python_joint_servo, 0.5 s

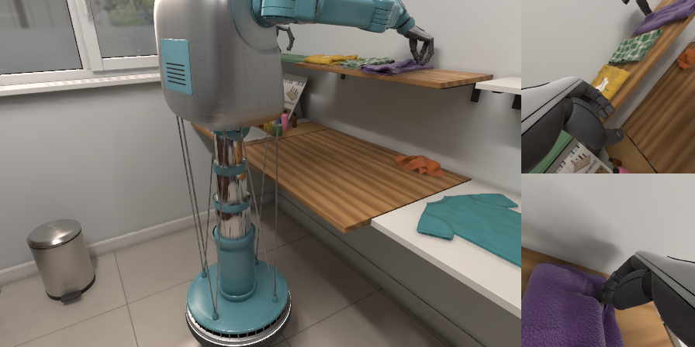R joints 84 22 -75 49 35 -77 70, 691 -309 1189, 11 -9 -99, 74 -65 14, 0, tips 12 43 124, 21 43 123, 3 51 125. L joints 81 63 -73 129 59 -64 46, 449 190 1233, 16 -7 -98, -90 41 -18, 29, tips 15 -25 124, 21 -69 125, 4 -69 125. Torso joints 482. Base. Camera -614 -935 1328, 57 71 -41, 77 -64 -2
right.servo_j([1.468, 0.389, -1.311, 0.858, 0.609, -1.338, 1.225])
right.gripper.move(0.000)
right.move_thumb(0.012, 0.043, 0.124)
right.move_index(0.021, 0.043, 0.123)
right.move_middle(0.003, 0.051, 0.125)
left.servo_j([1.415, 1.105, -1.266, 2.254, 1.032, -1.114, 0.799])
left.gripper.move(0.029)
left.move_thumb(0.015, -0.025, 0.124)
left.move_index(0.021, -0.069, 0.125)
left.move_middle(0.004, -0.069, 0.125)
torso.move(0.482)
base.move(0.000, 0.000, 0.000)

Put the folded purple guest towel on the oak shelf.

right.servo_j([1.471, 0.441, -1.311, 0.938, 0.597, -1.291, 1.174])
right.move_thumb(0.020, 0.081, 0.102)
right.move_index(0.018, 0.024, 0.111)
right.move_middle(0.005, 0.036, 0.117)
